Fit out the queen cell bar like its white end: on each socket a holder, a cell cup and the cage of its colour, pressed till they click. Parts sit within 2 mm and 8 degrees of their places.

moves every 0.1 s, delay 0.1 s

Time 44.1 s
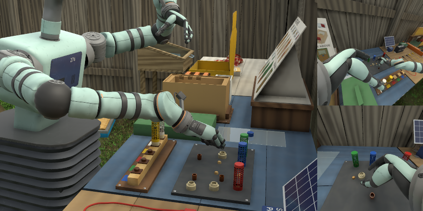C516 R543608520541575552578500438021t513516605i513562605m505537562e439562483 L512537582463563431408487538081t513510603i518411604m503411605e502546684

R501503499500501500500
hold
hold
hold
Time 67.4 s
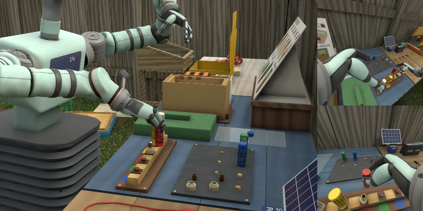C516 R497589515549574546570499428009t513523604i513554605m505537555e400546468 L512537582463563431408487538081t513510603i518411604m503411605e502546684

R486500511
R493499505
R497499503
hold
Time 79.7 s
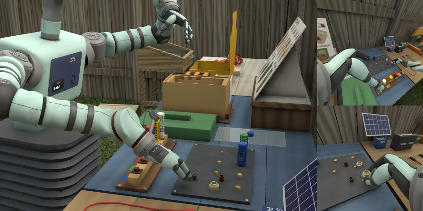C516 R514608481555576534554500416011t512522604i512555606m505537558e408555468 L512537582463563431408487538081t513510603i518411604m503411605e502546684

R464489530500497500500e477489496
R465492531501497500500t501506499
R465495531501496501500t501507499i501494498m500500499
R468497528i501493498
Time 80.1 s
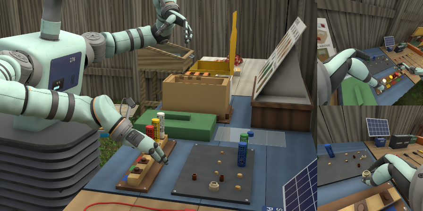C516 R499605495553576537557500418010t513522605i513554606m505537557e398551467 L512537582463563431408487538081t513510603i518411604m503411605e502546684

R472499524500497500500t500508498m500500498
R480501517
R488502510
R495501505t501506499
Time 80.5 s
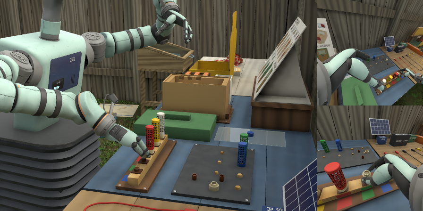C516 R490605502552576538559500419010t513523604i513554605m505537555e393550467 L512537582463563431408487538081t513510603i518411604m503411605e502546684

R498500502t501504499i501495499
Rm500500501
Rt500505499
Rm500500502
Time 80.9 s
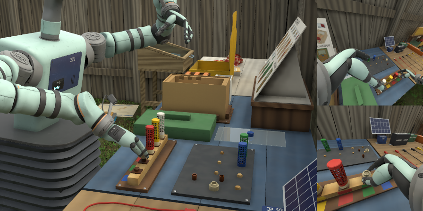C516 R490606503552576538559500420011t513522604i513555606m505537556e393551467 L512537582463563431408487538081t513510603i518411604m503411605e502546684

hold
hold
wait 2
R499499501
R499501501
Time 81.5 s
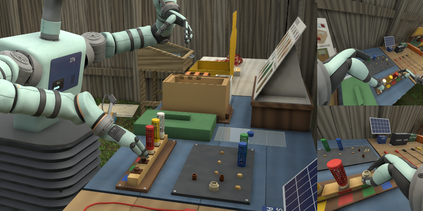C516 R490606503552576538559500420011t513522604i513555606m505537557e393551467 L512537582463563431408487538081t513510603i518411604m503411605e502546684

R499502501
hold
hold
hold
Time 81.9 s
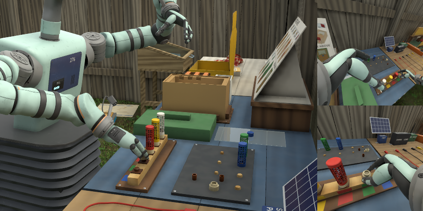C516 R490607503552576538559500420011t513522604i513555606m505537557e393551467 L512537582463563431408487538081t513510603i518411604m503411605e502546684

Rt500503499i500498499
Rt500499500i500499500
Ri500501500
Rt500498500i500501500
